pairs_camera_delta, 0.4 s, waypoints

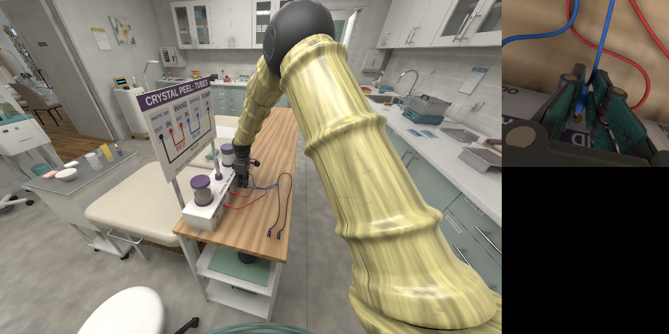R -41 87 872, 0 82 57, -26 55 -79, 12. Base. Camera 622, 0 -82 -57

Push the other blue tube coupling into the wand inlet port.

position x=-12 y=-2 z=+3 rotation rx=+0.1 ry=-0.6 rz=-0.4 grip=-12 | base forward=+0 left=+0 turn_left=+0.0
